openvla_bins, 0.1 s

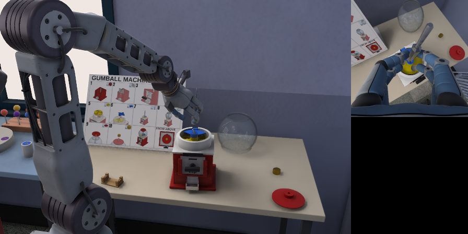R 51 -10 1166, 42 50 76, 79 21 -58, 9, tips 18 -6 146, 18 19 148, -18 24 146, -18 -24 147. Base. Camera 728, -1 -91 -41

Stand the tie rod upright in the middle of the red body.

128 128 128 128 128 128 0 128 128 128 128 128 128 128 128 128 128 128 128 128 128 128
